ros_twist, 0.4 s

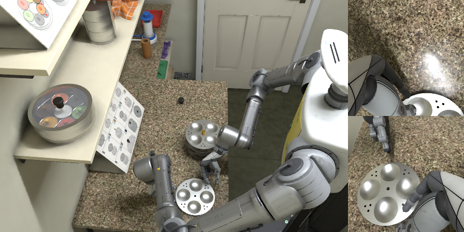R 362 60 919, -42 55 -72, 88 6 -47, 13, tips 15 30 134, 16 72 136, 7 47 80, -11 44 71. L 515 164 921, -71 -35 -61, -52 -32 79, 5, tips 16 -35 134, 17 -66 136, 7 -47 80, -11 -44 71. Base. Camera 221 687 2141, 28 -57 -77, -92 -40 -4

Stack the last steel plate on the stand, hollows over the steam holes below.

right_twist: {linear: {x: -0.003, y: 0.001, z: -0.002}, angular: {x: 0.00, y: 0.00, z: 0.00}}
right_gripper: {position: 0.013}
right_thumb: {thumb_x: 0.000, thumb_y: 0.000, thumb_z: 0.000}
right_index: {index_x: 0.000, index_y: 0.000, index_z: 0.000}
right_middle: {middle_x: 0.000, middle_y: 0.000, middle_z: 0.000}
right_ring: {ring_x: 0.000, ring_y: 0.000, ring_z: 0.000}
left_twist: {linear: {x: 0.001, y: 0.001, z: -0.004}, angular: {x: 0.00, y: 0.00, z: 0.00}}
left_gripper: {position: 0.005}
left_thumb: {thumb_x: 0.000, thumb_y: 0.000, thumb_z: 0.000}
left_index: {index_x: 0.000, index_y: 0.000, index_z: 0.000}
left_middle: {middle_x: 0.000, middle_y: 0.000, middle_z: 0.000}
left_ring: {ring_x: 0.000, ring_y: 0.000, ring_z: 0.000}
cmd_vel: {linear: {x: 0.000, y: 0.000}, angular: {z: 0.000}}
